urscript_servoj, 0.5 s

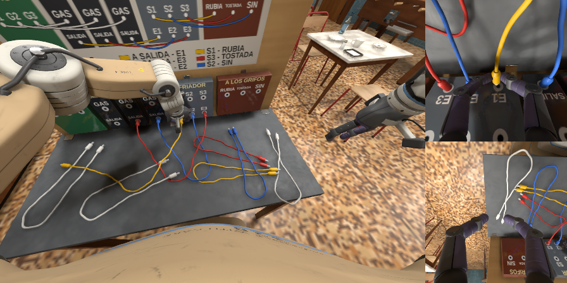R joints 141 62 -122 128 -79 16 54, 344 -367 241, 20 3 -98, -17 99 0, 27, tips 0 -22 146, 0 22 146. L joints 96 4 -117 68 -60 -12 76, 559 146 83, 44 8 -89, -18 98 0, 11, tips 0 14 145, 0 -13 145. Torso joints 527. Base. Head 0 54. Camera 93 -2 567, 58 0 -81, 0 -100 0
servoj([2.4574, 1.0735, -2.1342, 2.2353, -1.3825, 0.2713, 0.9371]) # right
rq_move(200) # right
set_thumb([0.000, -0.022, 0.146]) # right
set_index([0.000, 0.022, 0.146]) # right
servoj([1.6669, 0.0708, -2.0378, 1.1865, -1.0532, -0.2117, 1.3289]) # left
rq_move(233) # left
set_thumb([0.000, 0.014, 0.145]) # left
set_index([0.000, -0.013, 0.145]) # left
set_torso([0.527])
set_base([0.000, 0.000, 0.0000])
set_head([-0.0013, 0.9435])

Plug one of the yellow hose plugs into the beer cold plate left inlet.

servoj([1.6610, 0.0491, -2.0379, 1.0896, -1.0572, -0.1497, 1.2892]) # left
rq_move(255) # left
set_thumb([0.000, 0.002, 0.140]) # left
set_index([0.000, 0.004, 0.138]) # left
set_base([0.000, 0.000, 0.0001])
set_head([-0.0024, 0.9422])
